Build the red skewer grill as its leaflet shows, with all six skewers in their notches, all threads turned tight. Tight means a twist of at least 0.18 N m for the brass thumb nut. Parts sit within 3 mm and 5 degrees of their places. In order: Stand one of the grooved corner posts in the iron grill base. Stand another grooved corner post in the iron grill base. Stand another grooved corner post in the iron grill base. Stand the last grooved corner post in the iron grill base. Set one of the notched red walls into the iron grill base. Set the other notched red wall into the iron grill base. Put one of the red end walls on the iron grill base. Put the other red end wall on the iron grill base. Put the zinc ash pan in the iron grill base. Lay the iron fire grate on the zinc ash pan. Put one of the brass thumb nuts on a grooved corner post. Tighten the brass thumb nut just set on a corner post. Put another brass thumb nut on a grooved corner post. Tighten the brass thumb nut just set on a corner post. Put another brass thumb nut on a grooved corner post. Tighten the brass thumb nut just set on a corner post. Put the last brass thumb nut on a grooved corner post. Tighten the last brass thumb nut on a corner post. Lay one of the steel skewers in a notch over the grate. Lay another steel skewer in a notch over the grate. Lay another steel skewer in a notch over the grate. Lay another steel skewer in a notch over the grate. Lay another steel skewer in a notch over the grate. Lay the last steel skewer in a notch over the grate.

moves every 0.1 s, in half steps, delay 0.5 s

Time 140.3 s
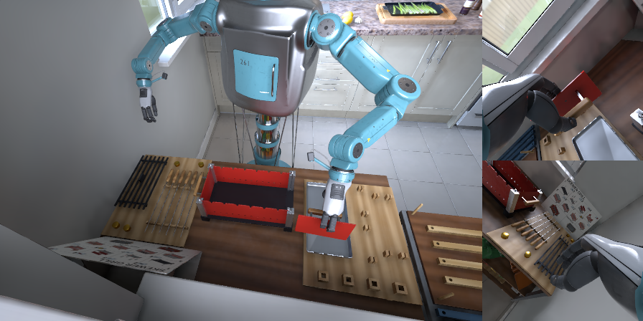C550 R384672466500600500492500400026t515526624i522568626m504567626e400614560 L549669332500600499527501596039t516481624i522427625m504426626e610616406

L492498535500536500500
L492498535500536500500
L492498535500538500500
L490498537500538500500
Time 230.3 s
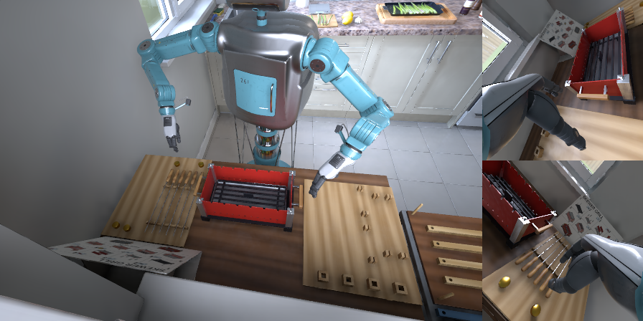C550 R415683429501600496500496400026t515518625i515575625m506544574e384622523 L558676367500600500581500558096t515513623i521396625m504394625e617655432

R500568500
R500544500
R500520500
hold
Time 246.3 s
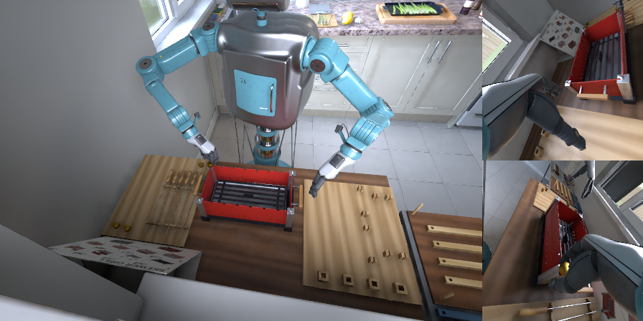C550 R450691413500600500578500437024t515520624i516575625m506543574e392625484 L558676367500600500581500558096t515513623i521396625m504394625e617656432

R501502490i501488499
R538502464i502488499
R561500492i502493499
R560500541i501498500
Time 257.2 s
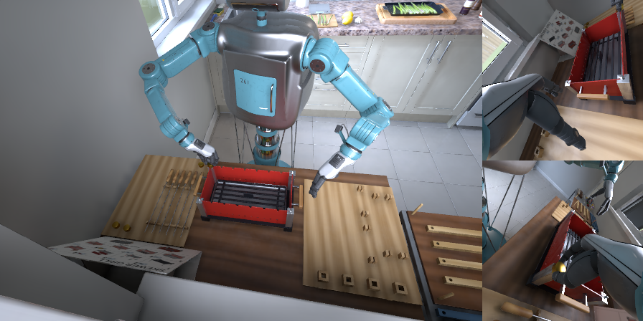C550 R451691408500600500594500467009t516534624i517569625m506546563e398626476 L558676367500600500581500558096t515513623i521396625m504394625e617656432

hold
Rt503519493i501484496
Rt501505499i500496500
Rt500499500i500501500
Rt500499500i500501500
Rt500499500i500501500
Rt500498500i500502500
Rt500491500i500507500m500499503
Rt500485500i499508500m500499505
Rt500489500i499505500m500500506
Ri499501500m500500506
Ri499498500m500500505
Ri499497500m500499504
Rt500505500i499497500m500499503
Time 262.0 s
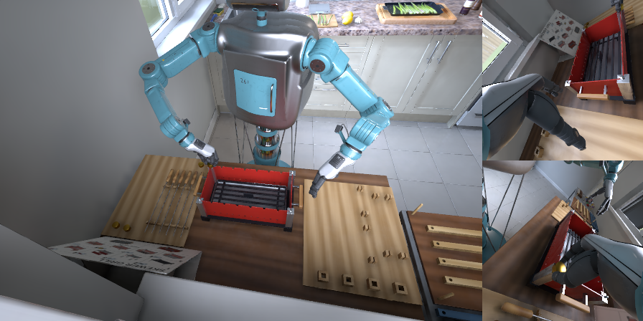C550 R451691408500600500594500465009t516533624i515570625m506545563e398626476 L558676367500600500581500558096t515513623i521396625m504394625e617656432

R509492493498540498500e496484502
R507494493498538498500
R507494493498534498500t509535485i504480492
R507494493498532498500
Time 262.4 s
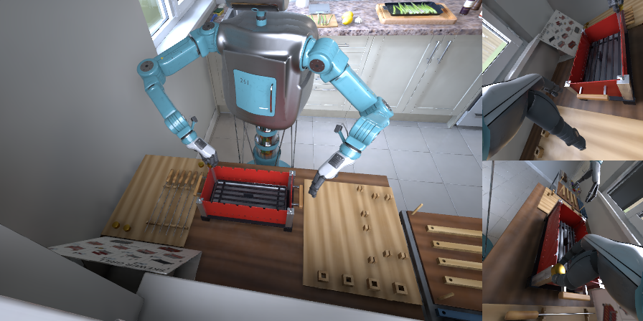C550 R452691408500600500584500446010t514530625i516565624m506545563e395624478 L558676367500600500581500558096t515513623i521396625m504394625e617656432

R507494493498532500500
R507494493498532500500
R507494493498532500500t512534485
R507492493498532498500
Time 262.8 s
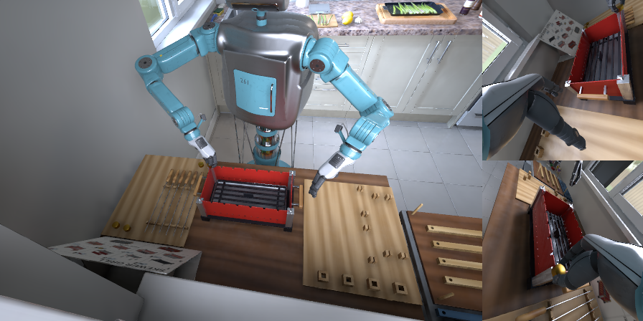C550 R452691408500600501563501422010t511529624i515564624m506545563e394622480 L558676367500600500581500558096t515513623i521396625m504394625e617655432

R507492493498532500500t514534485
R507492493498528500500
R507492493498520500500t515534485
R507492493498514500500
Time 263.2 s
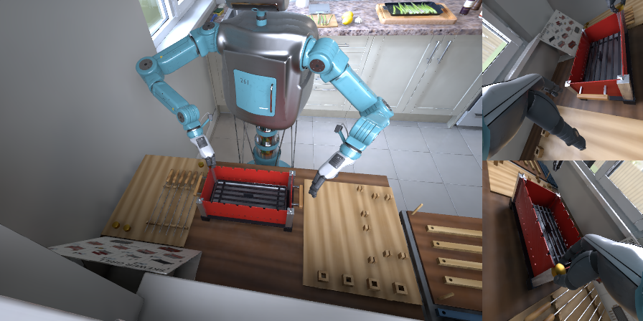C550 R452691408500600501543501410009t509530624i518563624m506545563e394624481 L558676367500600500581500558096t515513623i521396625m504394625e617655432

R507492493498512500500t517535485i501480493
R507492493498512500500
R507492493498510500500
R507492493498510500500e505498490
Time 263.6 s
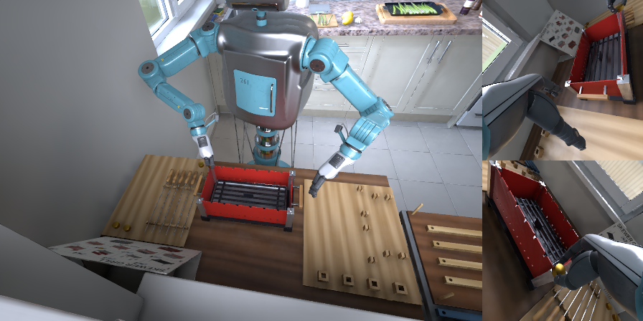C550 R452691408500600501524501403009t509530624i518564624m506545563e395628481 L558676367500600500581500558096t515513623i521396625m504394625e617656432

R502500498500500500500t517535484
hold
R502500498
hold
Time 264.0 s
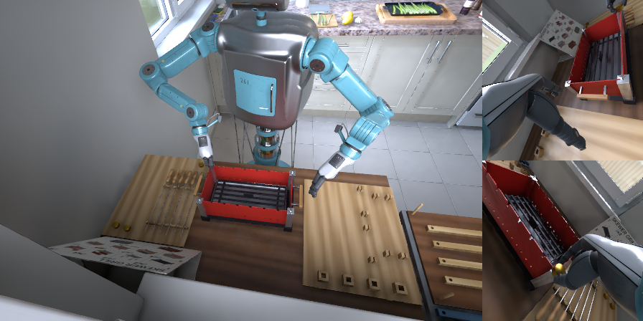C550 R452691408500600501513501401009t510530624i518564624m506545563e396630480 L558676367500600500581500558096t515513623i521396625m504394625e617655432

Rt517535484
hold
hold
R500500500500500500500
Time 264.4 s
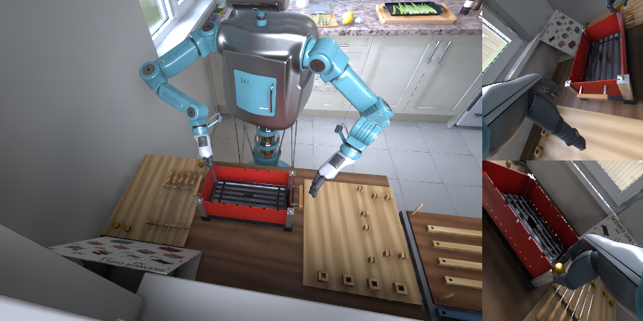C550 R452691408500600500512501401009t511531624i517564625m506545563e396629480 L558676367500600500581500558096t515513623i521396625m504394625e617655432

hold
R502500498
hold
Rt512529488i501480493
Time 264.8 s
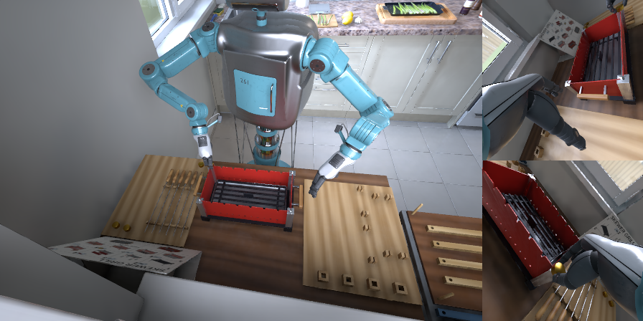C550 R452691408500600500512500401009t513531624i517565625m506545563e395629481 L558676367500600500581500558096t515513623i521396625m504394625e617656432

R506500497500498500500t506513497i500492498
R506498497500492500500t500499500i501500500
R506498497i501501500
R506496499t501500499i501502500
R504488500t501500499i500503500
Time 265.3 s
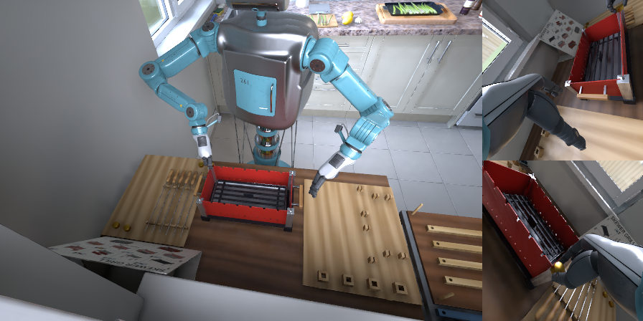C550 R451691408499600500513500401009t515532624i517566625m506545563e395629481 L558676367500600500581500558096t515513623i521396625m504394625e617656432

R502478500500500500500t501497499i500505500m500500501
R500468498t501489499i499510500m500499505
R500460500i498508500m500498507
R498460500t500493500i498504500m500498508
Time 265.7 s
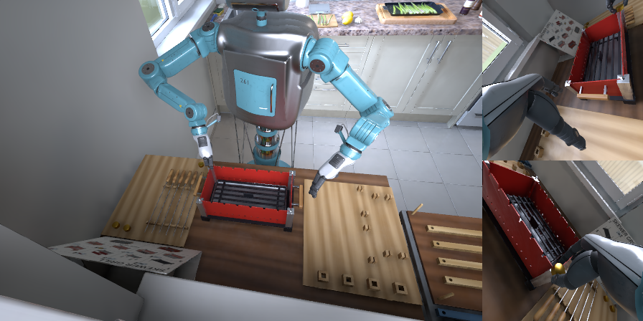C550 R452691407499600500517500401013t514528625i517566625m506545563e395629481 L558676367500600500581500558096t515513623i521396625m504394625e617656432

R500468500t500499500i499499500m500500506
R500484500t500501501m500501504
hold
R500500500m500500502
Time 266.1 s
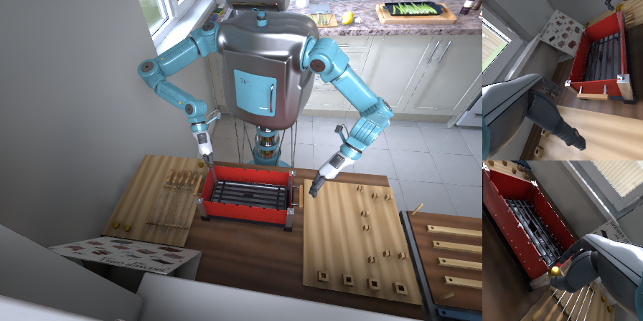C550 R452686407500600500517500401023t515521624i517574625m506544566e395627480 L558676367500600500581500558096t515513623i521396625m504394625e617656432

Rm500500501
hold
hold
R500500500 B500499505
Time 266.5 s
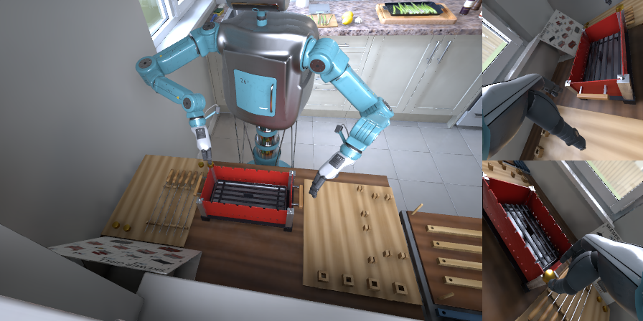C550 R452680407499600500517500401027t515518624i516575625m506543573e394623480 L558676367500600500581500558096t515513623i521396625m504394625e617656432

B500496515
B500494526
B499491535
B499489544
B499487553
B500486560
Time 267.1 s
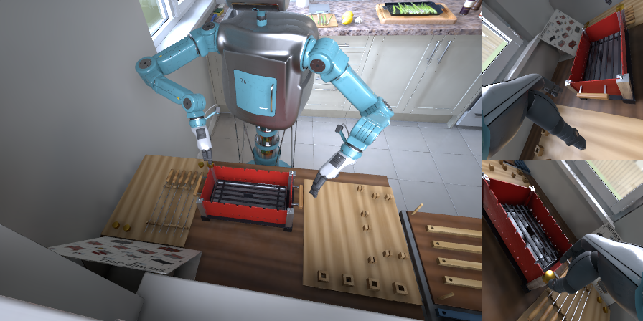C550 R453680407499600500518500402026t515518625i516575625m506544574e394623480 L559676368500600500581500559096t515513623i521396625m504394625e617656433

B500484566
B500483571
B499482575
B499481577
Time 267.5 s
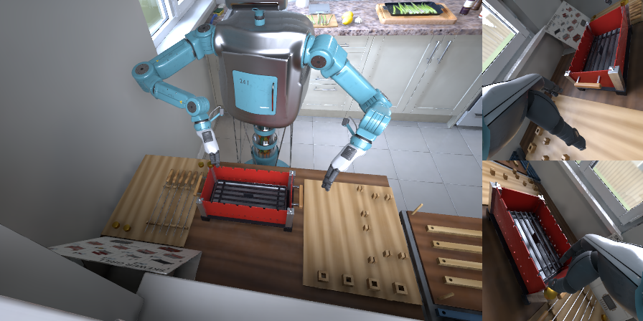C550 R461680402499600500529500404026t515518625i516575625m506544574e394623469 L571676376500600500573500568096t515513623i521396625m504394625e621656446

B500481578
B500481577
B500482574
B499483571
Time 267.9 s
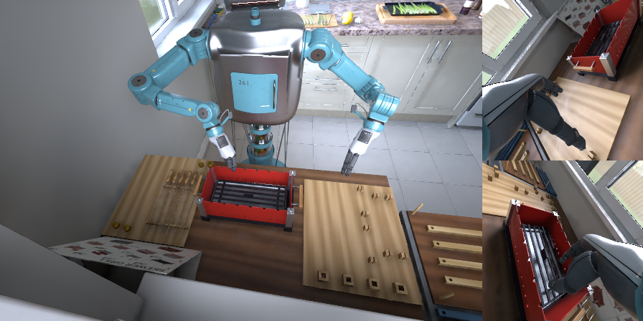C550 R476680396499600500549501413026t515518625i516575625m506544574e396623448 L589676393500600500557500582096t515513623i521396625m504394625e623656471

B499484566
B500486560
B500487553
B499489545
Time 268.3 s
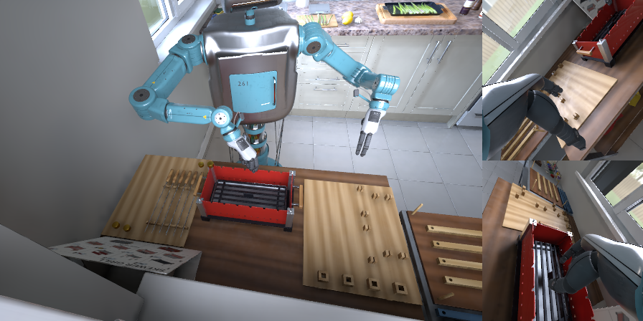C550 R494680393499600500568501427026t515518625i516575625m506544574e404623424 L605676417500600500536500593096t515513623i521396625m504394625e619656501

B499491536
B500494526
B500497515
hold
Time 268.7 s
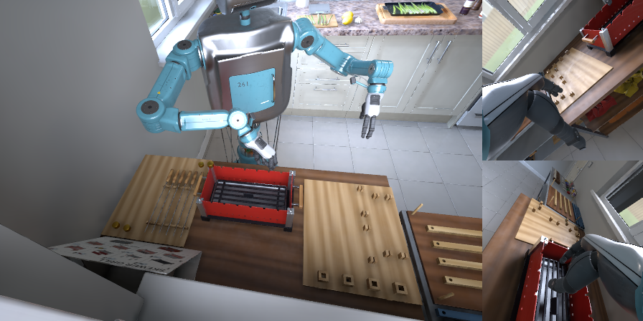C550 R508680394499600500580501440026t515518625i516575625m506544574e416623406 L613676437500600500519500598096t515513623i521396625m504394625e611656525

hold
hold
hold
hold
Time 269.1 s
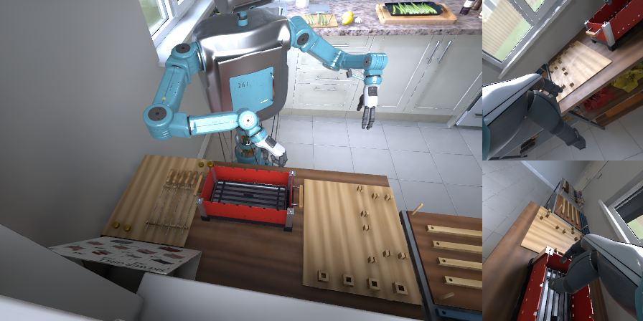C550 R518680395499600500587500450026t515518625i516575625m506544574e424623397 L616676451500600500507500600096t515513623i521396625m504394625e604656538

hold
hold
hold
hold
hold
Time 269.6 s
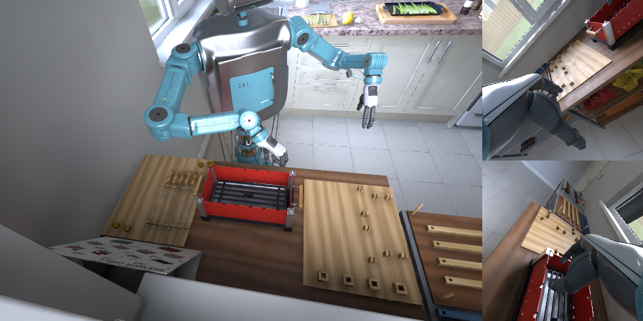C550 R518680395499600500587500451026t515518625i516575625m506544574e425623397 L616676451500600500506500600096t515513623i521396625m504394625e603656539

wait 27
Re497530508
Re494564517
Re497576524
R500500500e501576528
Re507578533
Re512578537
Re518576540
Re523574545
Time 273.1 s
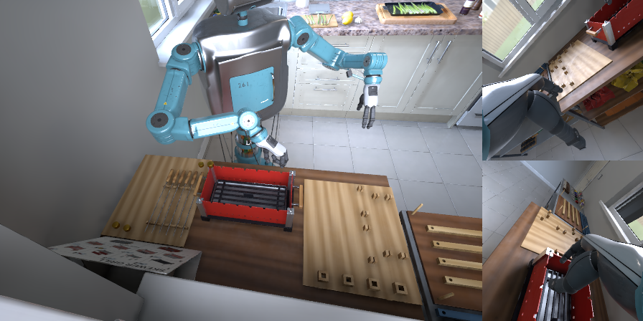C550 R518680395499600500587501451026t515518625i516575625m506544574e424630398 L616676451500600500506500600096t515513623i521396625m504394625e603655539

Re529572549
Re534568554
Re540564559
Re548558563
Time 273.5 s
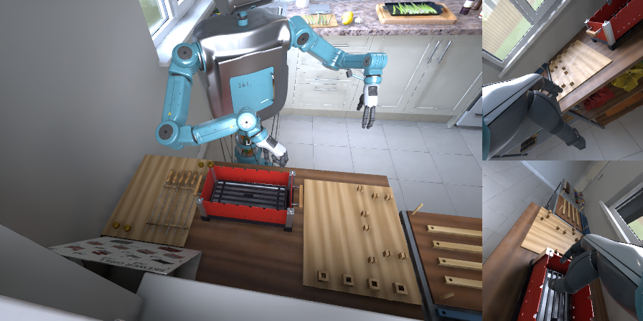C550 R518680395499600500587501451026t515518625i516575625m506544574e425646405 L616676451500600500506500600096t515513623i521396625m504394625e603655539

Re553552566
R500502500e541534549
Re518514520
hold
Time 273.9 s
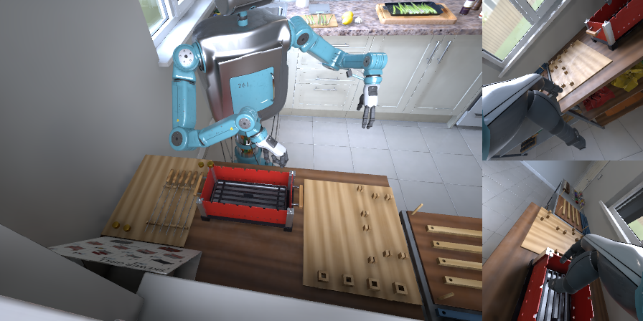C550 R518680395500600500587500451026t515518625i516575625m506544574e431661415 L616676451500600500506500600096t515513623i521396625m504394625e603656539

hold
hold
R498498498
R487500493500502500500
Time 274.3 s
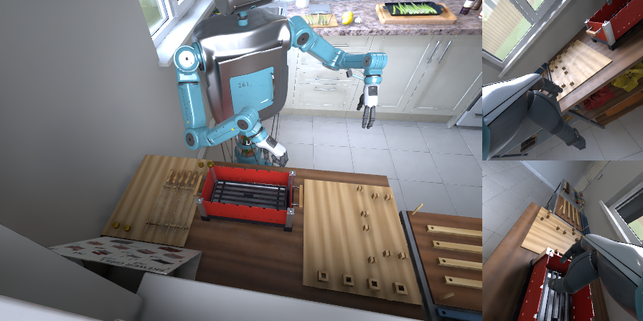C550 R518680395500600500587500451026t515518625i516575625m506544574e441671427 L616676451500600500506500600096t515513623i521396625m504394625e603655539

R469500485498504500500
R446502476498508502500
R425502466498512502500
R410502456498514502500
R401500451498514504500
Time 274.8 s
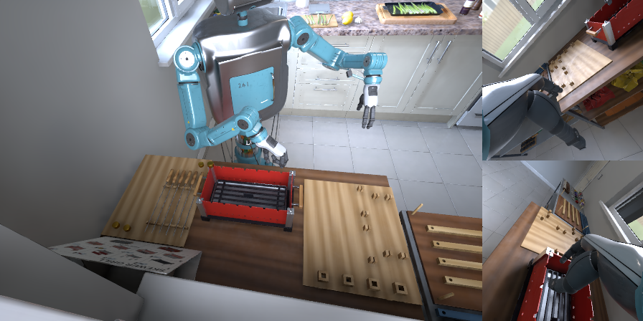C550 R518680395499600500587501451026t515518625i516575625m506544574e441672428 L616676451500600500506500600096t515513623i521396625m504394625e603656539

R397502451498514504500
R397502451498516504500
R397502451496516504500e436488515
R396502453496516504500
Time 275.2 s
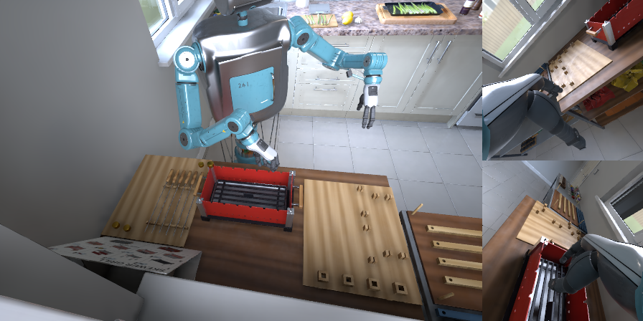C550 R507680390499600499584500446026t515518625i516575625m506544574e433672428 L616676451500600500506500600096t515513623i521396625m504394625e603656539

R396502455498516504500
R394502457498516504500
R392502460498516504500
R391502464496514504500
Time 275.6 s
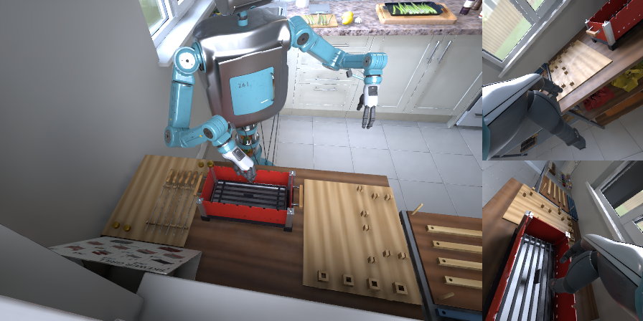C550 R486681380497600497578501437026t515518625i516575625m506544574e417670430 L616676451500600500506500600096t515513623i521396625m504394625e603656539

R391502466496516504500e453484527
R391502470498516504500e459486526
R390502472498516504500e461484526
R390502476497516506500e463482526
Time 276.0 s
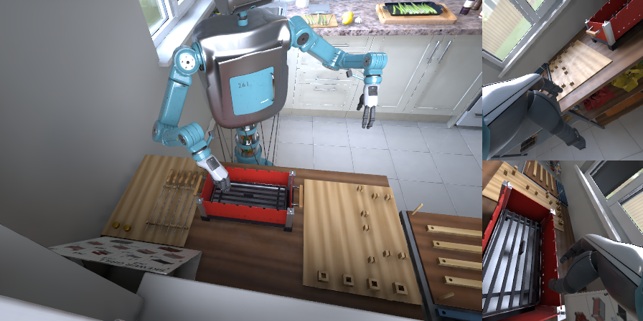C550 R463681371494600495570501428026t515518625i516575625m506544574e404666434 L616676451500600500506500600096t515513623i521396625m504394625e603656539

R387502480497516506500e467482527
R387502484498516504500
R387502488498516504500
R386502492497516506500
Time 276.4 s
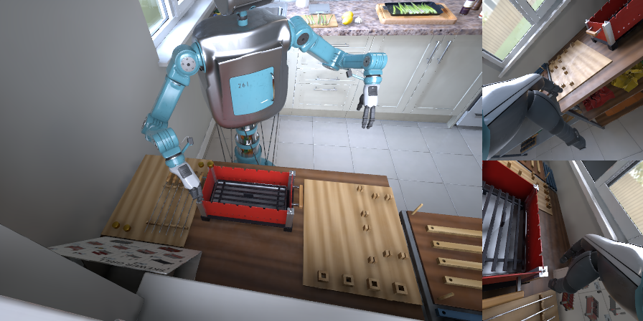C550 R443681364492599494562500422026t515518625i516575625m506544574e393663439 L616676451500600500506500600096t515513623i521396625m504394625e603656539

R388502496497516506500
R388502498497516506500
R385502500498514504500
R385502500500514504500
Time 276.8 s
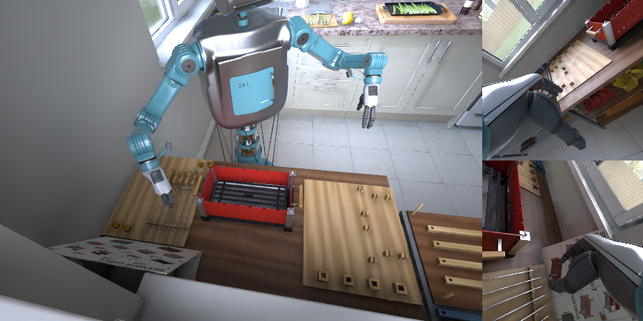C550 R416682359488599493552500414026t515518625i516575625m506544574e386659445 L616676451500600500506500600096t515513623i521396625m504394625e603656539

R387504500499516506500
R387508500497518506500
R393528501497518506500
R405550500497520506500
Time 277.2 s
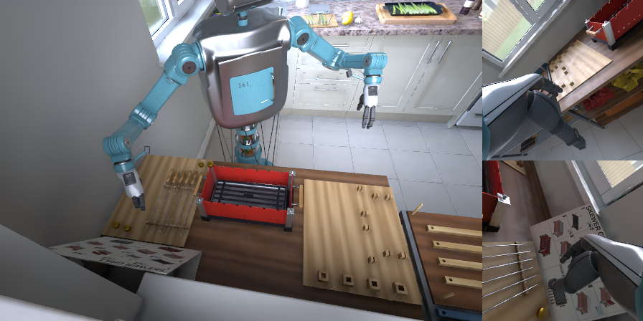C550 R392682359485599493542500409026t515518625i516575625m506544574e381656450 L616676451500600500506500600096t515513623i521396625m504394625e603656539

R430578501499520508500
R456598499499518508500
R482602500497516506500
R496594500498514504500
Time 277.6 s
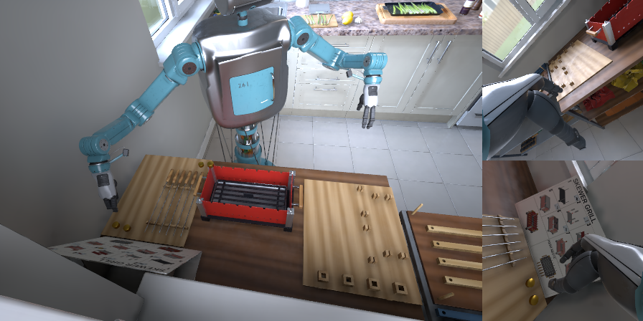C550 R367683359481598494531500405026t515518625i516575625m506544574e378653452 L616676451500600500506500600096t515513623i521396625m504394625e603656539

R502572498500510504500
R504548498500506504500
R502524498
R502510500
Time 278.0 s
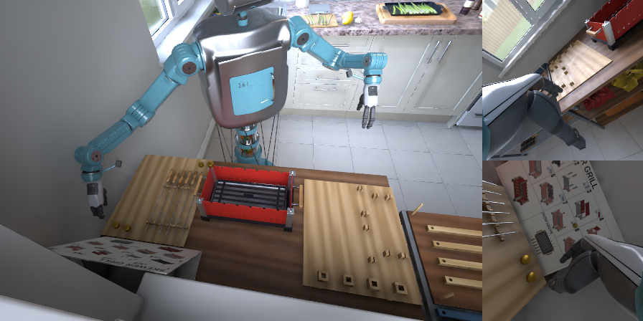C550 R351698359477597496518500402026t515518625i516575625m506544574e380655451 L616676451500600500506500600096t515513623i521396625m504394625e603656539

hold
hold
hold
hold
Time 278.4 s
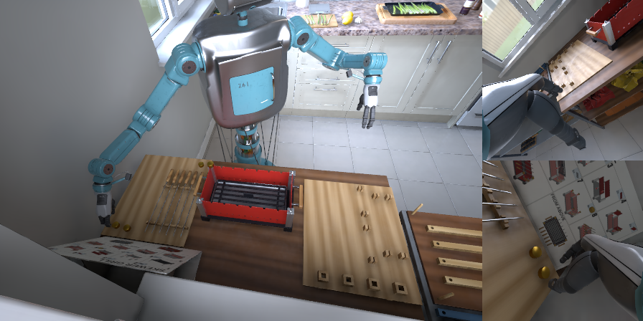C550 R350713359474597497510500401026t515518625i516575625m506544574e385660450 L616676451500600500506500600096t515513623i521396625m504394625e603656539

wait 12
R496510498
R494522497500502500500
R494532495
R496538498t500503500i499499501
R498536498t500505500i499496501
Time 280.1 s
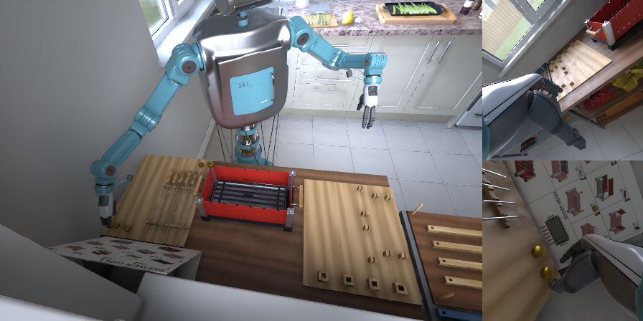C550 R351714359474597497510500400026t515518625i516575625m506544574e385660450 L616676451500600500506500600096t515513623i521396625m504394625e603656539

R500528500t500506500i500496500
R500516500500500500500t500505500i500493500
Rt500505500i500493500
Rt500505500i500494500
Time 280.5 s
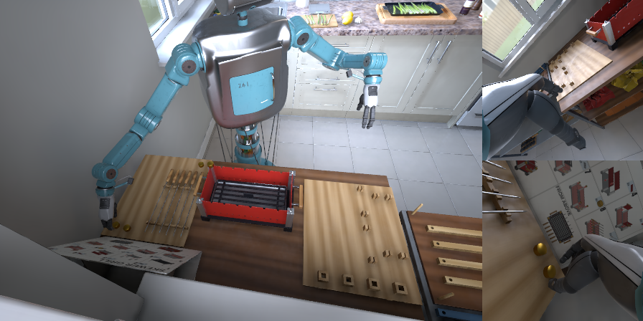C550 R350719358474597498509500400026t515518625i516575625m506544574e386661448 L616676451500600500506500600096t515513623i521396625m504394625e603656539

Rt500505500i500493500
Rt500501499i500497499
Rt500504498i501494498m500500499
Rt500509497i501491497m500500497
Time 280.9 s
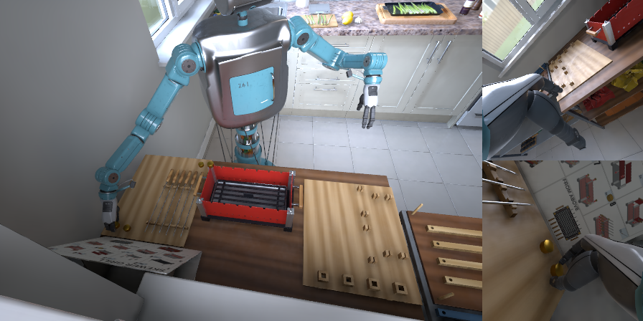C550 R349724358474597498509500400017t515525625i515570626m506544574e388661446 L616676451500600500506500600096t515513623i521396625m504394625e603656539

Rt501512497i502489497
Rm500500497
Rm500500497
Rm500500497
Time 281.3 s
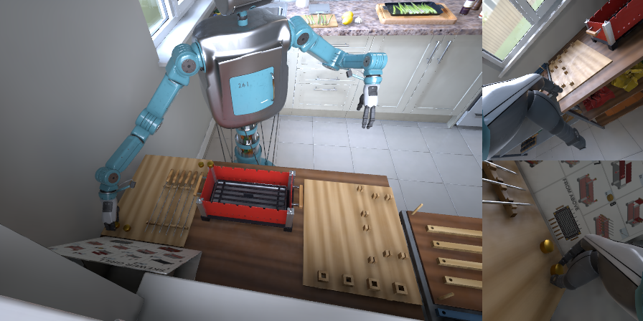C550 R349724358474597498509500400013t515526625i515565626m506544574e388661446 L616676451500600500506500600096t515513623i521396625m504394625e603656539

Ri501490497m500500497
R500490500
R500474500m500500497
R500450500500496500500
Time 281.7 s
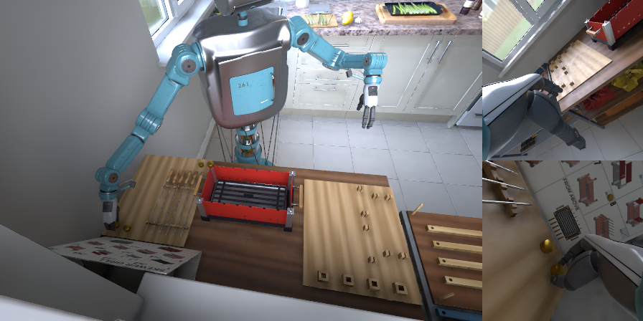C550 R349724358474597498509500400011t515528624i516564625m507544571e388661446 L616676451500600500506500600096t515513623i521396625m504394625e603656539

R500426500500490500500m500500497
R500406500500486500500e472478513
R500396500500484498500
R506390501500482498500m500501498
R514390501502478500500
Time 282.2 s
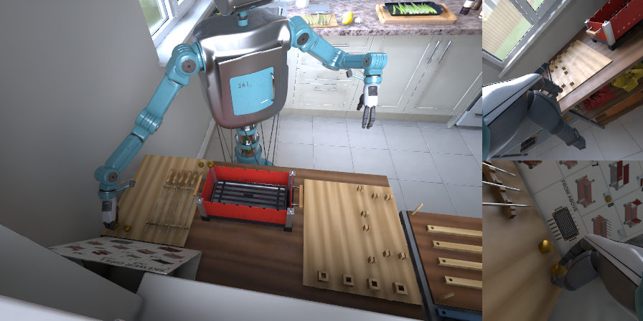C550 R349722358474597498509500400011t515528624i516564625m507544567e387661447 L616676451500600500506500600096t515513623i521396625m504394625e603656539

R540412504502478500500
R574440508500478500500
R597470510500478498500
R608488509500478498500
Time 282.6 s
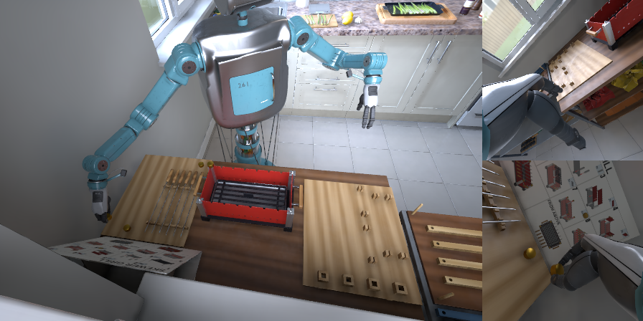C550 R349704358475597495518500402011t515528624i515564625m507544564e382656450 L616676451500600500506500600096t515513623i521396625m504394625e603655539

R612500510500480498500
R614502510500480498500
R614502510500480500500
R612500510500480500500
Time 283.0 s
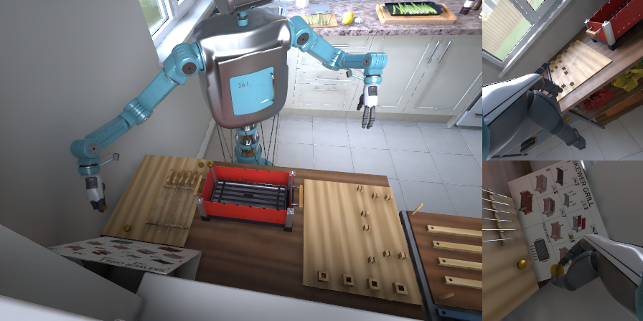C550 R358685359475596491533500406012t515528624i515564625m507545563e378652452 L616676451500600500506500600096t515513623i521396625m504394625e603655539

R612500510500482498500
R612500510500482498500
R611500512500480498500
R611500512500480498500e523514476
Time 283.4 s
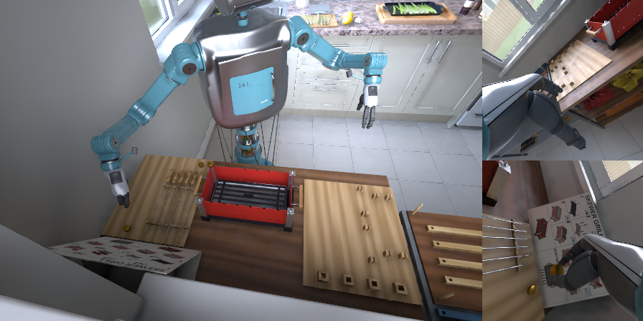C550 R381684361477597488547500412012t515528624i515564625m507545563e380656455 L616676451500600500506500600096t515513623i521396625m504394625e603655539

R610500510500480498500e527516471
R610500510500480498500e528514465
R604500509500482500500e530514465
R594500508500484500500
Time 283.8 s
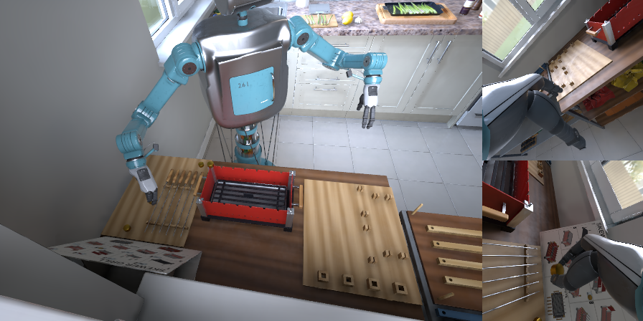C550 R405684363478596485558500419012t515528624i515564625m507545563e382658454 L616676451500600500506500600096t515513623i521396625m504394625e603655539

R572504508500486498500
R544512505500490498500
R522510502500494498500
hold
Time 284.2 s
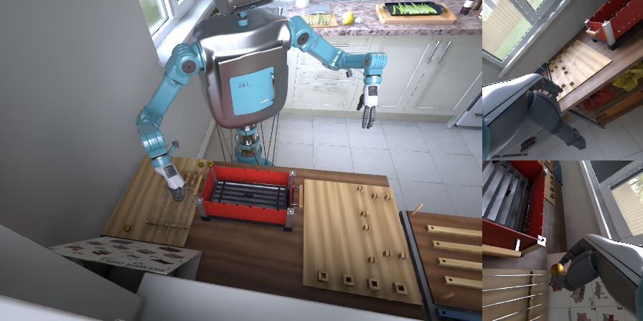C550 R429684365481597482570500428012t515528624i515564625m507545563e387661448 L616676451500600500506500600096t515513623i521396625m504394625e603655539

hold
hold
hold
hold
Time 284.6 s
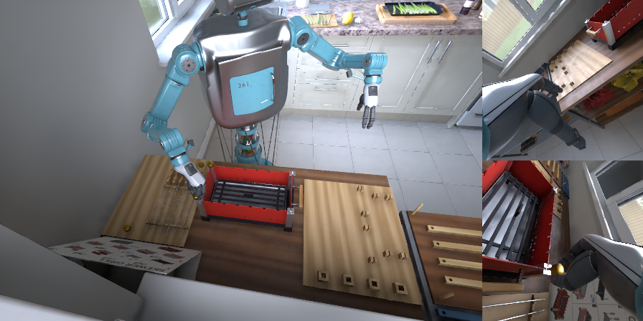C550 R444685366483597480576500435012t515528624i515564625m507545563e393664443 L616676451500600500506500600096t515513623i521396625m504394625e603655539

hold
hold
hold
R500500500
hold
hold
R500500500
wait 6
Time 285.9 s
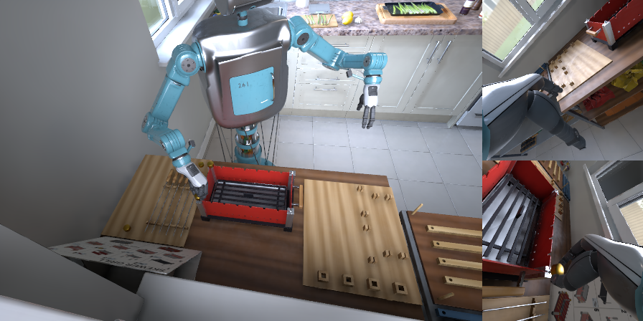C550 R445686366484597480577500436012t515528624i515564625m507545563e393664442 L616676451500600500506500600096t515513623i521396625m504394625e603656539

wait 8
R500502500
R500506500
R498508500
R498510500
R500510500
R502510500
R500510500
R500510500
R500508500
